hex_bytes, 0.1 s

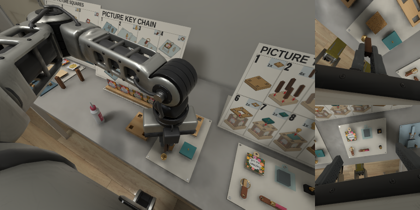R 388 196 116, 0 100 0, 91 0 -42, 110. L 26 359 171, 0 100 -1, 100 0 8, 13. Base. Head 25 50. Camera 461, 0 77 64, 100 0 0

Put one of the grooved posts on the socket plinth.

8008008008008008000009047848037F97FB674EC3800800800800800
